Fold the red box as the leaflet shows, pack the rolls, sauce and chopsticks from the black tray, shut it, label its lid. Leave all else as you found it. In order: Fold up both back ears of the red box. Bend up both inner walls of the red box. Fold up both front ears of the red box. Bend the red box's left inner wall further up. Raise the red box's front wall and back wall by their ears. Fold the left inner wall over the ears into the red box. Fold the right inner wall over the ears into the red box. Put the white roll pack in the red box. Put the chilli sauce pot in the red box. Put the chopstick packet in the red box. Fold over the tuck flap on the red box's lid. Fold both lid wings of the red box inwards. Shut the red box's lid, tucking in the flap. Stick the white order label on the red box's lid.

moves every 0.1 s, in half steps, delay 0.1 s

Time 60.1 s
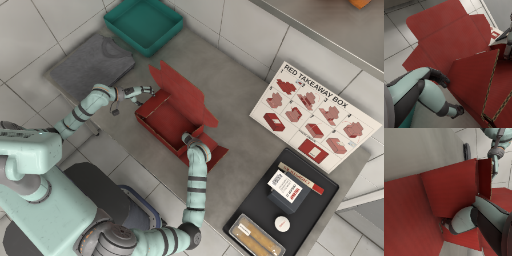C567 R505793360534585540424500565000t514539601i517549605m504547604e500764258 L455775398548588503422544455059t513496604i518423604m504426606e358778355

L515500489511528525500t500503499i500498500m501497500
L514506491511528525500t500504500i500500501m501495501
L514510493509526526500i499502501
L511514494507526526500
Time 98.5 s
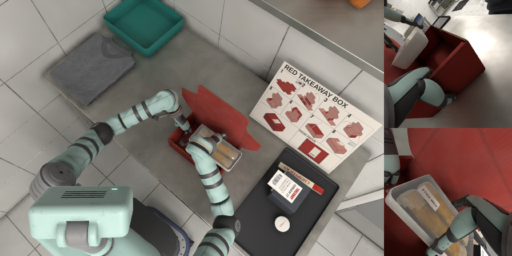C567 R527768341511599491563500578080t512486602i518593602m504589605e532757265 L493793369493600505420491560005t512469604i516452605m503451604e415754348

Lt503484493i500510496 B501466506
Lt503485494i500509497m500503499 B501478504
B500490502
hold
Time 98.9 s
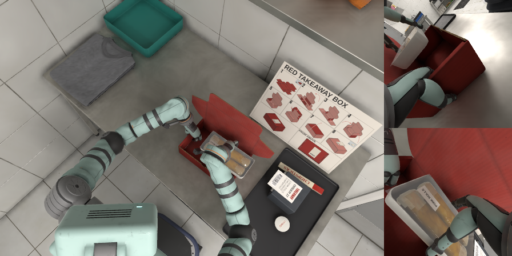C567 R538768334510599492561500579080t512486602i518593603m504589605e545757258 L504793361493600505419491558005t513469603i517452605m504450604e426754339

hold
Lt503484493i500511495m500504498
Lt503482492i500513495m500505498
Lt503479491i500514494m500506498
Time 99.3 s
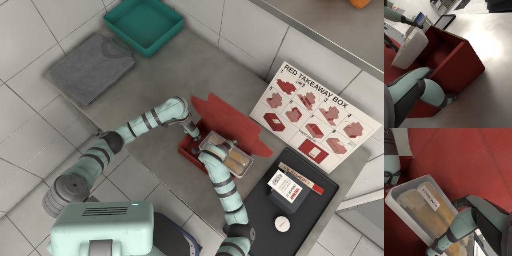C567 R537768334511599491561500579080t512486602i518593602m504589605e545757258 L503793361493600505419492558005t513468603i517452605m504450604e426754339

Rt499523505i500483505m500494501 Lt503481492i500512495m500504498
Lt502483493i500510496
Lt503481492i499512495m500504498
Lt502486495i499509497m500503499
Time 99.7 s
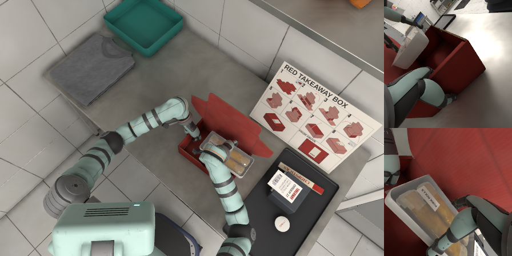C567 R538768334511599491561500579080t511486602i519593603m504589605e545757258 L503793361493600505419492558004t513469604i518452605m504451604e426754339

Lt502487495i499508497
Lt501494498i500504498m500501499
Lt500500499i501500500m500500499
Lt500501500i501499500m500499500
Lt500501500i500498500m500498500
Rt501522505 L498496498t500502500i500498500m500497500
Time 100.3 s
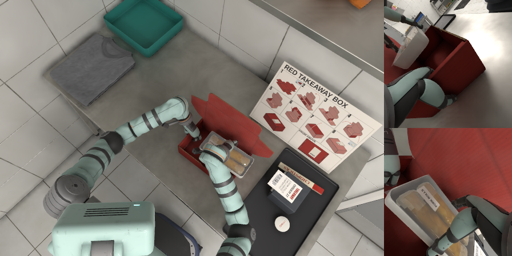C567 R538768334511599491561500579080t511486602i519593603m504589605e545757258 L503793361493600505419492558008t512470604i518451605m504450604e426754339

Lt500505500i500495500m500495500
Lt500506500i500494500m500495501
Li500495500m500497501
hold
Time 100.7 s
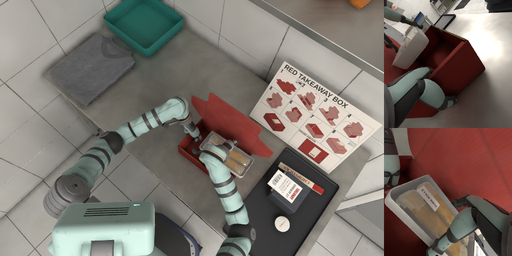C567 R538768334511599491561500579080t512486602i519593603m504589605e545757258 L503793361493600505419492558016t512475604i518446605m504445604e426754339

Lt500502501m500500501
hold
Rt502522505i498482505 L500494498t500503500i500498500m500497500
L500474498t501504500i500496500m500496500
L498448498
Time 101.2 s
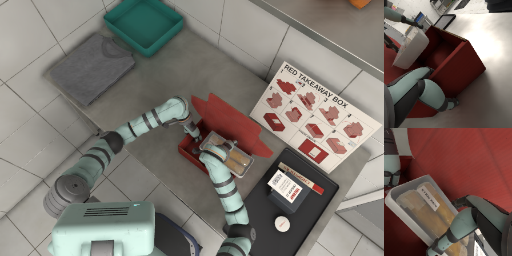C567 R538768334511599491561500579080t512486602i518593603m504589605e545757258 L503793361493600505419492558024t512479604i518442605m504442605e426754339

L498422498
R498494498 L498402498t500501500
R491494504 L491408502499490496500
R479496512e497486516 L484426507498478491500t500501500i500499500m500498500
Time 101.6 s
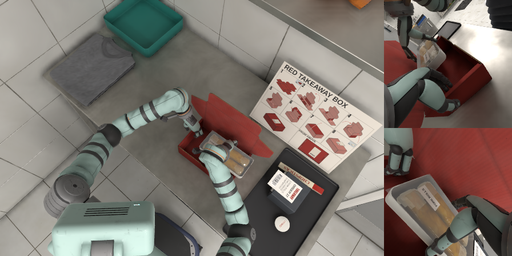C567 R537768334511599491562500579080t513486602i518593603m504589605e545757258 L503775361494600505418492557029t513482604i518439605m504440605e425747344

R467496519500502500500e501476525 L479446510499470487500
R462496524e499468531 L477464511499466485500t500502500i500498500
R464496523500502500500e499468531 L475476513499464485500t500502500m500498500
R469496518t499523505i500482505e503468525 L477478511499464485500t500502500
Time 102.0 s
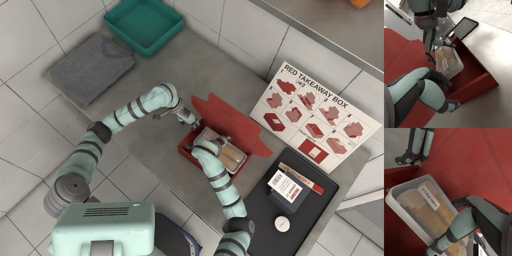C567 R530769339511599491562500578080t513486602i518593603m504589605e544753263 L499765364502600504407501537032t513483604i518438605m504438605e417746346

R482496508e505478515 L477480509499464485500t500502500i500499500
L477480509499464485500t500502500i500498500m500499500
L477480509499466487500t500502500m500499500e469522483
L477480509501466488500t500502500m500498500
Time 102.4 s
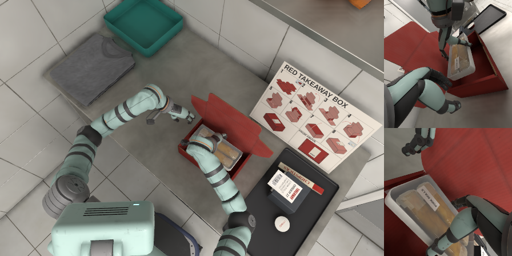C567 R527769342511599491563500578080t512486602i519593603m504589605e544749266 L494761367512599505401511510036t513485604i518436605m504436605e407750343

L479482510501464486500i500499500
L479482510499464485500t500502500i500498500
L477480509499464485500m500499500
L477480509501466486500t500502500m500498500
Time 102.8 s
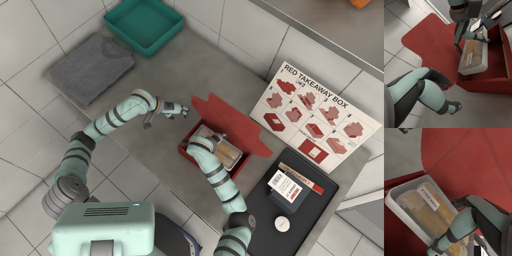C567 R527769342511599491563500578080t512486602i519593603m504589605e544749266 L490758370520598508403521486039t512486604i518435605m504435605e400754339

L477480509501466486500i500499500
L477480509499464485500i500499500e493522478
L482482508499470487500t500501500
L487486505500478492500
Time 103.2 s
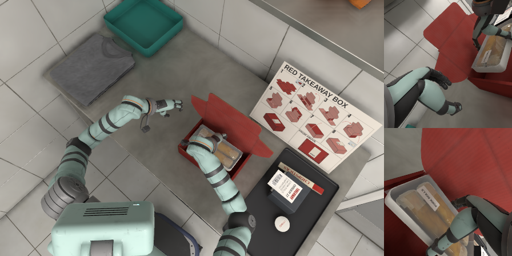C567 R527769342511599491563500578080t512486602i519593603m504589605e544749266 L485754373528595515415532459042t512488604i518433605m504433605e395758334

L491490502501486496500
hold
hold
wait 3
L499496496
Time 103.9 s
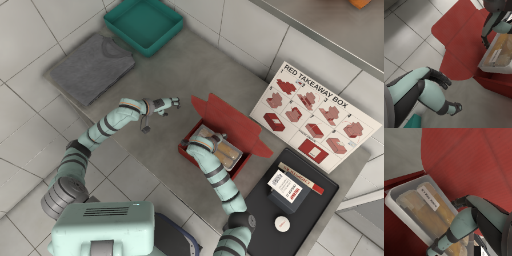C567 R527769342511599491563500578080t512486602i519593603m504589605e544749266 L483753374529594517419534452043t512489604i518433605m504433605e395760333

hold
hold
R501508496e511492498 L501496496
R501522494e513496495
R501538494e508504490
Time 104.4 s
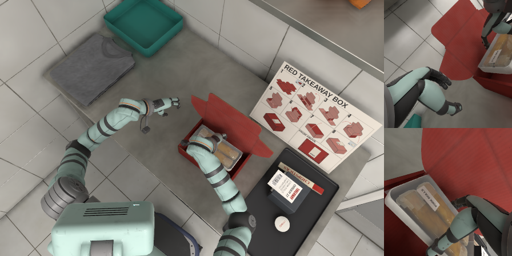C567 R527770342511599491563500578080t512486602i519593603m504589605e545748266 L483753374529594517419534452043t512489604i518433605m504433605e395760333

R499550496e505510489
R501560496
R501564496
R500550498t501523505i498483504
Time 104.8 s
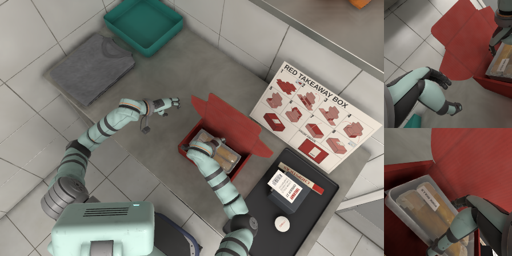C567 R527780341511599491563500578080t512486602i519593603m504589605e546751263 L483753374529594517419534452043t512489604i518433605m504433605e395760333

R500532498
R499518496
R499510496
hold
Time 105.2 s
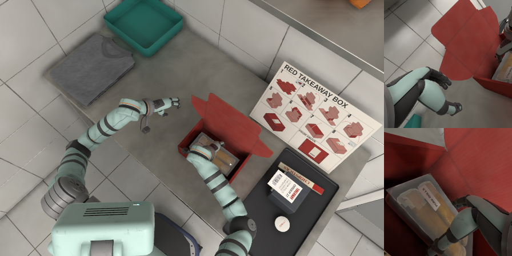C567 R527791341511599491563500578080t512486602i518591603m504589605e546753262 L483753374529594517419534452043t512489604i518433605m504433605e395760333

R501500496
hold
hold
R500496498
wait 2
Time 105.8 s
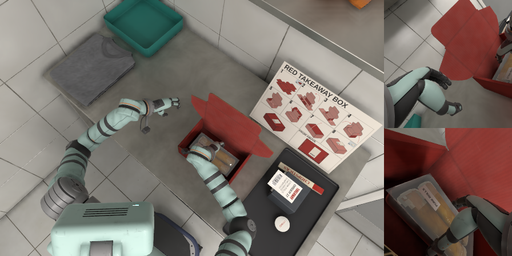C567 R527791341511599491563500578080t512486602i517591603m504589605e546753262 L483753374529594517419534452043t512489604i518433605m504433605e395760333

hold
hold
R500496498
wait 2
Rt500515504i500489503m500495500
Rt500504501i500497501m500499500
Rt500499500i500501500m500501500
Rt500499499i500501499m500502499
Rt500499499i500501499m500502499
Rt500498499i500502499m500503499
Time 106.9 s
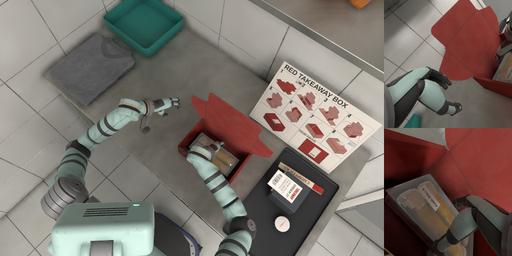C567 R527791341511599491563500578080t512484601i518593602m504591605e546753262 L483753374529594517419534452043t512489604i518433605m504433605e395760333

Rt500496497i500505497m500507496
Rt500497498
Rt500499499i500501499
hold
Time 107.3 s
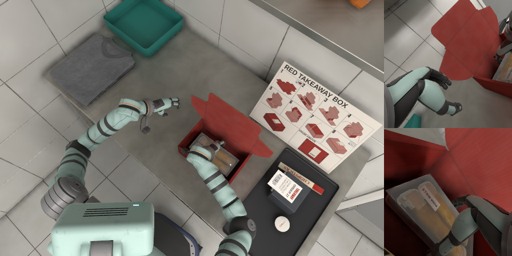C567 R527791341511599491563500578080t513481599i518598599m503597601e546753262 L483753374529594517419534452043t512489604i518433605m504433605e395760333

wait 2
R501492496
R501474496
R501448496
R500420498
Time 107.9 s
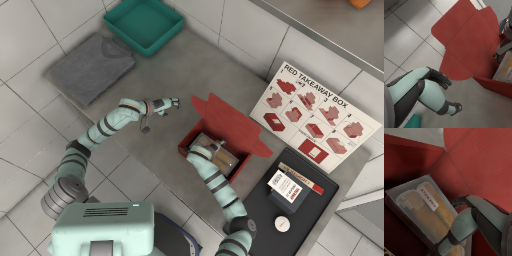C567 R527789341511599491563500578080t512481599i518597600m503598600e546753262 L483753374529594517419534452043t512489604i518433605m504433605e395760333

R506406493e505480515
R520412474500494498500e523484497
R539434451499486494500t500504502i500498502m500497502
R555464434497482493500t500509505i500492505m500491505
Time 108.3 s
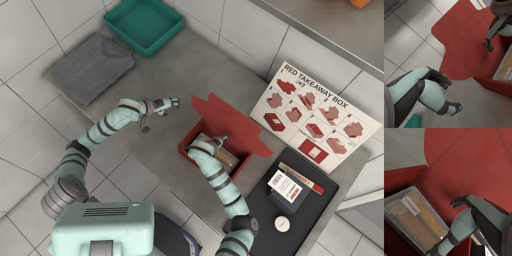C567 R529771339511599492561500579080t512481599i518597600m503598600e548750263 L483753374529594517419534452043t512489604i518433605m504433605e395760333

R566488422495478493500t500511505i500488505m500488504
R571496419495476493500t500511504i500487504m500488503
R571498419495476493500t500505502i500496502m500491501
R569500419498478491500i500498500 L498496498
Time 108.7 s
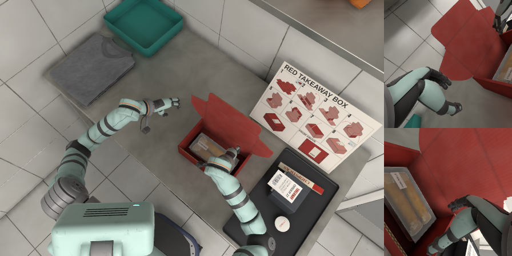C567 R543767324518598492548498588080t512491604i518585605m504586605e561751248 L483753374529594517419534452043t512489604i518433605m504433605e395760333

R569500419498478491500i500497500
R569500419495476493500t500504500
R569500419495476493500t500504501i500498501m500498500
R569498419495478493500t500511502i500494501m500496500
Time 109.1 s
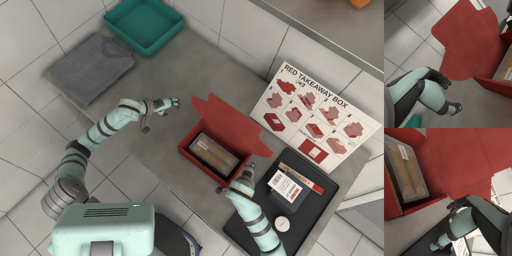C567 R558767307525597495531497595075t512494605i518582605m504582605e574748224 L483753374529594517419534452043t512489604i518433605m504433605e395760333

R569498419497478493500t500502500i500498500m500499500
R569498421497478493500t500508501i500494500m500498500
R569498421496478491500t500496499i500504499m500503500
R567498420498476491500
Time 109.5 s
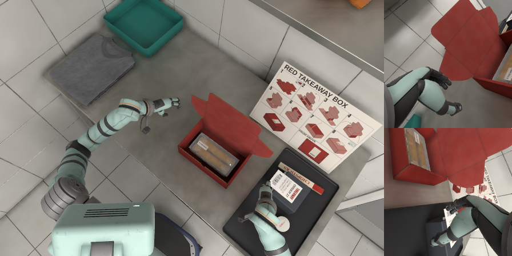C567 R574767289531595498514498599064t512501606i518577606m504579605e578739197 L483752374529594517419534452043t512489604i518433605m504433605e395760333

R564502424497478493500
R555516436497482493500
R544532450497486495500
R522544472498492498500
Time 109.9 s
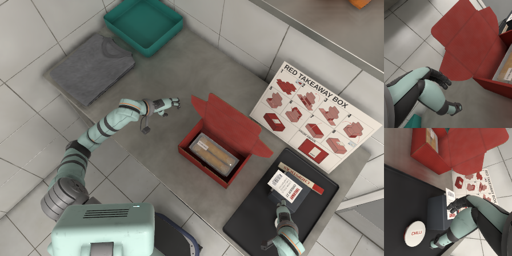C567 R588769273536593501497499600071t512498605i518581605m504582605e575725176 L483752374529594517419534452043t512489604i518433605m504433605e395760333

R506546491
R498526500
hold
hold
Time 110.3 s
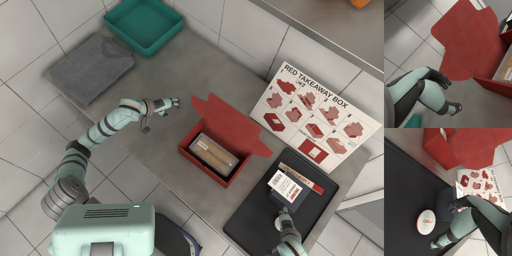C567 R591778270537593502494500600072t512497605i518582605m504582605e573728173 L484753374529594517419534452043t512489604i518433605m504433605e395760333

hold
R498498500
hold
R500506498500496498500
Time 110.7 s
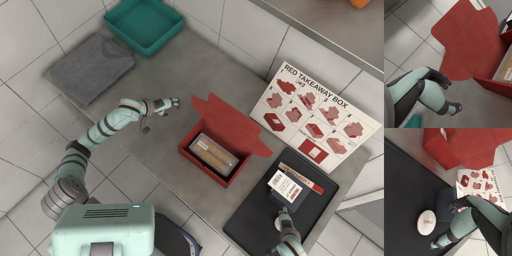C567 R591778270537593502494500600072t512497605i518582605m504582605e573728173 L483752374529594517419534452043t512489604i518433605m504433605e395760333

R502520498500492498500e494518499
R502534500500490500500e493526503
R502540500500488500500e494526507
R500540500500492500500
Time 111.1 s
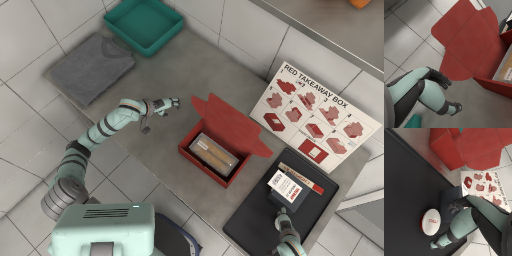C567 R592784270537593504488500599072t512497605i518582605m504582605e572731173 L483752374529594517419534452043t512489604i518433605m504433605e395760333

R498538500
R498528500
R498518498500498500500
R498510498
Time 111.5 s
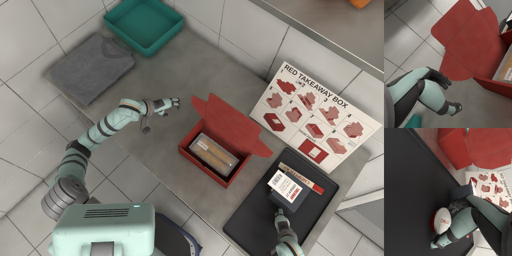C567 R592791270537593505485500599072t512497605i518582605m504582605e570736174 L483752374529594517419534452043t512489604i518433605m504433605e395760333

hold
hold
Rt500501499i500496500m500497500
Rt500507499i500490500m500491500
Rt500510500i500487500m500488500
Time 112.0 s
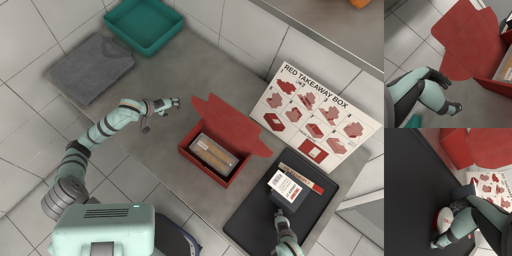C567 R592793270537593506485500599069t512498605i518579605m504580605e570737174 L483752374529594517419534452043t512489604i518433605m504433605e395760333

Rt500512500i500488500m500488500
Rt500512500i500488500m500488500
Rt500499500i500498500m500494500
Rt500504500i500498500m500501500
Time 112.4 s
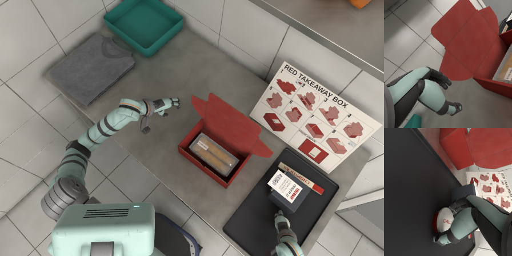C567 R592793270537593506485500599048t512507605i518567605m504567606e570737174 L483752374529594517419534452043t512489604i518433605m504433605e395760333

Rt501510499i500496499m500501499
Rt501514499i500494499m500500499
Rm500498499
Rt500512499i500489499m500494499
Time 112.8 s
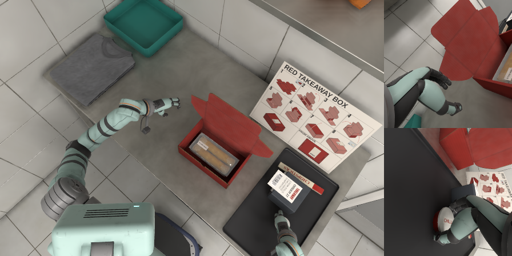C567 R592793270537593506485500599046t513509604i518568605m504569605e570737174 L483752374529594517419534452043t512489604i518433605m504433605e395760333

hold
hold
Rt501512499
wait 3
R498496500
R498496502
hold
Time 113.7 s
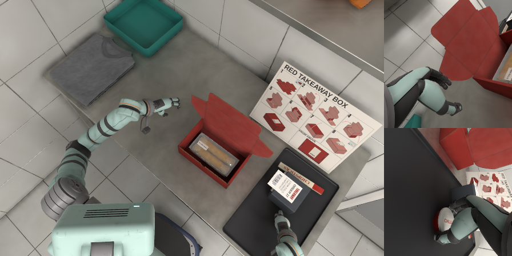C567 R592793270537593506485500599044t513510604i518566605m504567605e570737174 L483752374529594517419534452043t512489604i518433605m504433605e395760333

hold
R498494498
R498484498
R498470500
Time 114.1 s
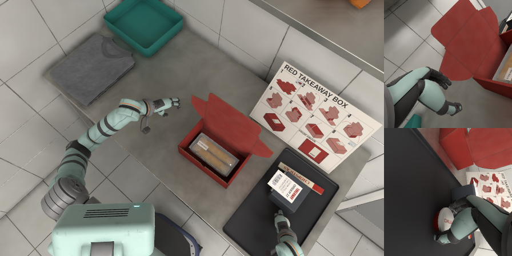C567 R592792270537593506485500599044t513510604i518566605m504567605e570737174 L483752374529594517419534452043t512489604i518433605m504433605e395760333

R498448500
R496430501
R488414510
R479410522500502500500
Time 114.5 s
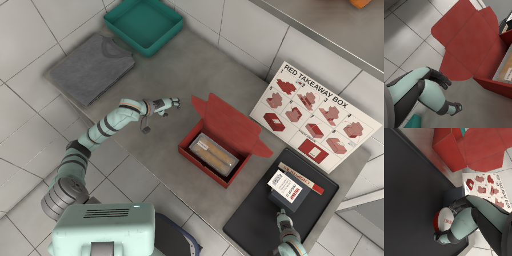C567 R592782270537593506485500599044t513510604i518566605m504567605e573730174 L483752374529594517419534452043t512489604i518433605m504433605e395760333

R460434544
R440464567500502500500e520542566
R432482577
R429490581502502500500
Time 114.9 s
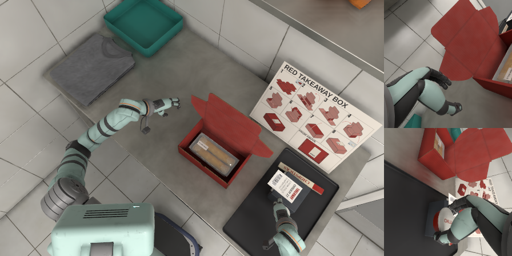C567 R585769278537593505486500599044t513510604i518566605m504567605e577728182 L483752374529594517419534452043t512489604i518433605m504433605e395760333

R428494578502502500500
R426494578500502500500
R428494578500502500500
R430494579502502500500
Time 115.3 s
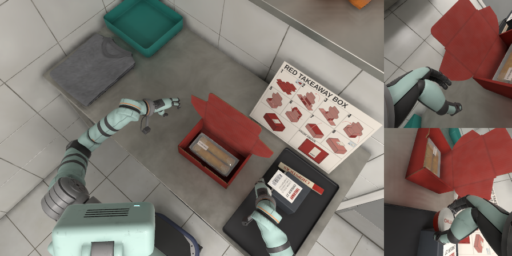C567 R568768298537593504488500599044t513510604i518566605m504567605e579739205 L483752374529594517419534452043t512489604i518433605m504433605e395760333

R428494578502502500500
R428494578500502500500e464528609
R428494576500502500500
R428494576502502500500
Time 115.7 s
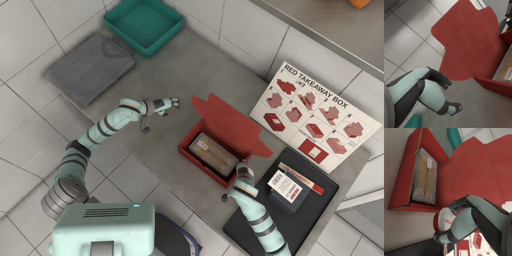C567 R555768313537593504490500599044t513510604i518566605m504567605e574746229 L483753374529594517419534452043t512489604i518433605m504433605e395760333

R430494577502502500500
R430494577502502500500
R430498577502502500500
R432500577502502500500
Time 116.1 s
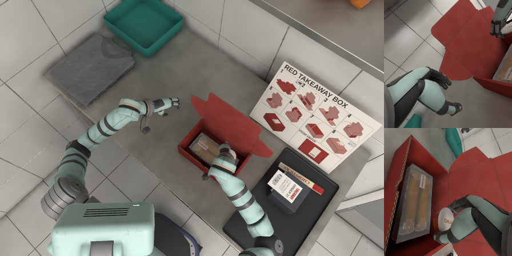C567 R539767331537593503492501600044t513510604i518566605m504567605e563747251 L483753374529594517419534452043t512489604i518433605m504433605e395759333

R435502574502502500500
R438502566502502500500
R457500548502502500500
R473500529
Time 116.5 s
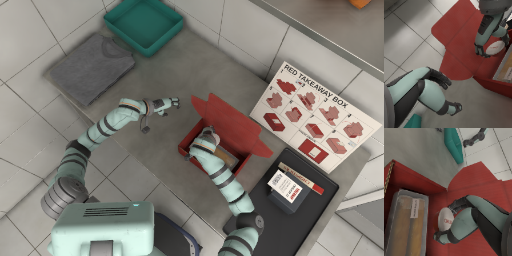C567 R524768348538593502494501600044t513510604i518566605m504567605e549744267 L483753374529594517419534452043t512489604i518433605m504433605e395759333

R489500512
hold
hold
hold
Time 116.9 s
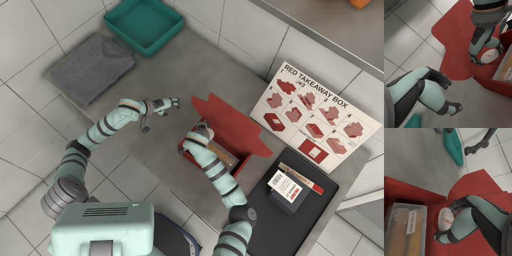C567 R519768355538593502494500600044t513510604i518566605m504567605e545743270 L483753374529594517419534452043t512489604i518433605m504433605e395759333

hold
hold
R503496497
R503496495
hold
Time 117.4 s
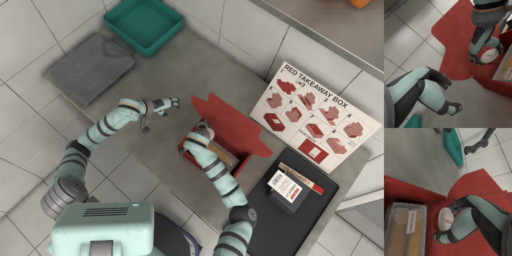C567 R519768354537593502494500600044t513510604i518566605m504567605e545743270 L483753374529594517419534452043t512489604i518433605m504433605e395760333

hold
hold
R502512498
R502528500
R502544500
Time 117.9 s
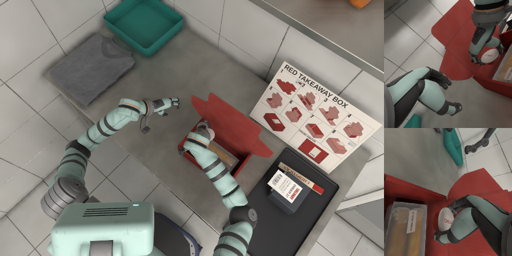C567 R519769354537593502494500600044t513510604i518566605m504567605e545743270 L483753374529594517419534452043t512489604i518433605m504433605e395759333

R502552498
R501548496500500500500
R499538496
R498526498
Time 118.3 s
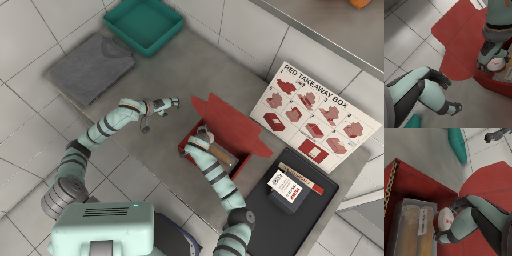C567 R520780355538593502495500600044t513510604i518566605m504567605e544747268 L483753374529594517419534452043t512489604i518433605m504433605e395760333

R500516498
Re503496503
R501500496
hold
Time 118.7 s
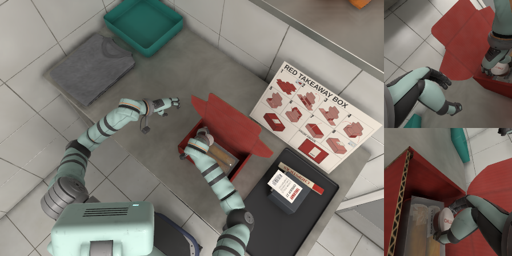C567 R520785355538593502495500600044t513510604i518566605m504567605e544748267 L483753374529594517419534452043t512489604i518433605m504433605e395760333

hold
hold
Rt501506500i499495500m500498500
Rt499500500i500499500m500499500
Rt500499500i500501500m500501500
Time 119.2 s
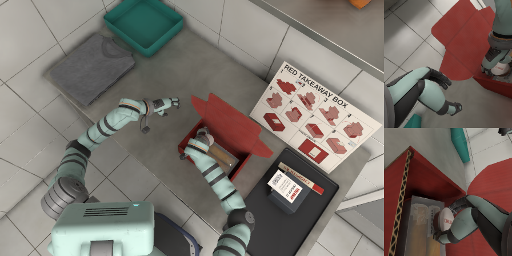C567 R520785355537593502495500600045t513509604i518567605m504568605e544748267 L483753374529594517419534452043t512489604i518433605m504433605e395760333

Rt500499500i500501500m500502500
Rt500499500i500502500m500503500
Rt500498500i500503500m500503500
Rt500492500i500510500m500508500
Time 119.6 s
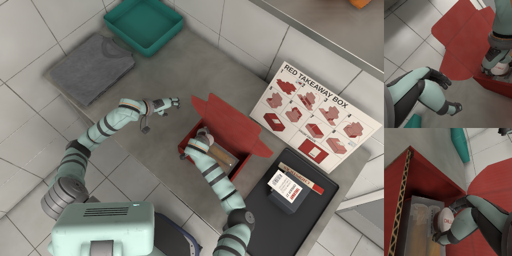C567 R520785355537593502495500600050t513507604i518569605m504570605e544748267 L483753374529594517419534452043t512489604i518433605m504433605e395760333

Rt500491500i500511500m500509500
Rt500494500i500508500
Rt500498500i500503500
hold
